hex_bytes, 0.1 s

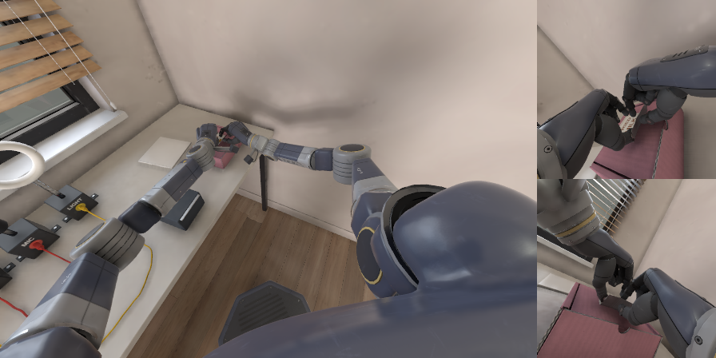R -192 516 607, -75 57 35, -44 -81 38, 1, tips 16 35 124, 18 57 125, 7 45 63, -10 43 56, -22 42 51. L -221 519 601, -7 82 57, 11 58 -81, 14, tips 14 -30 123, 15 -73 125, 6 -44 74, -10 -40 66, -22 -39 60. Base. Camera 606, 0 80 60, 100 0 0

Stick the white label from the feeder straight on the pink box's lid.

7FE7FB7F5800800800FFF80880C7FA8008008008008008008008008008008008008008008008008008009C18028187FB800800800800800800800800800800800800800800800
